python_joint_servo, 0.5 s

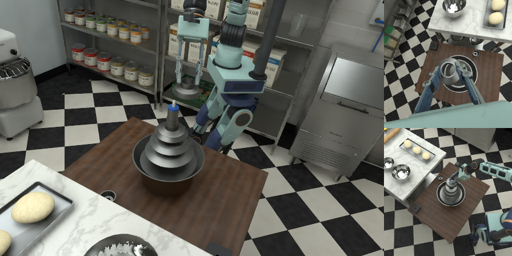R joints -60 6 -15 110 29 40 127, 337 433 470, 10 52 -85, 98 -18 1, 44. Torso joints 417. Base. Camera 537 1191 866, -24 -76 -60, -97 21 12
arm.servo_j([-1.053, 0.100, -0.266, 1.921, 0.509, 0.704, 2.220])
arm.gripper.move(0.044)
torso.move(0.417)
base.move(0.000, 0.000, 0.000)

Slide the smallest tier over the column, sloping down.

arm.servo_j([-0.977, 0.215, -0.252, 1.962, 0.650, 0.564, 2.080])
arm.gripper.move(0.031)
